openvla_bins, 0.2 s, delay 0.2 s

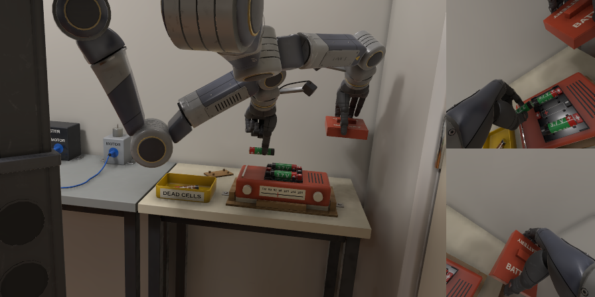R 317 -65 1110, -3 94 34, 17 -33 93, 96, tips 15 -13 122, 21 111 121, 4 110 124, -13 110 121, -28 103 103. L 107 -1 1071, -5 96 26, -6 26 -97, 3, tips 15 -34 124, 16 -60 125, 7 -44 63, -10 -42 57, -21 -41 51. Base. Camera 395, 5 -97 -25

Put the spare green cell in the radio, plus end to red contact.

128 128 128 128 128 128 247 128 128 128 128 128 128 128 128 128 128 128 128 128 128 128 128 128 128 128 129 128 0 128 128 128 128 128 128 128 128 128 128 128 128 128 128 128 128 128 128
